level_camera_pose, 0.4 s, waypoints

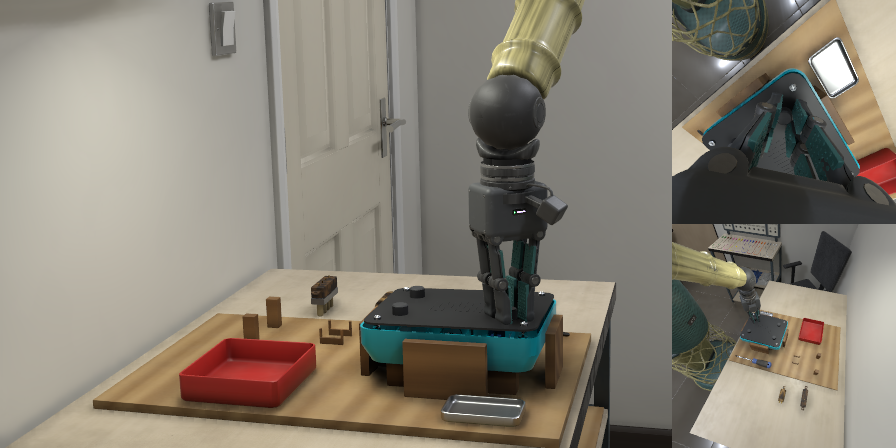R 193 371 1270, 0 100 0, -94 0 -33, 16. Base. Camera 1339, -1 20 98, 100 4 0
R548593567500600500406500467016 B500500500

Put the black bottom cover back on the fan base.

R548595567500600500406500467000
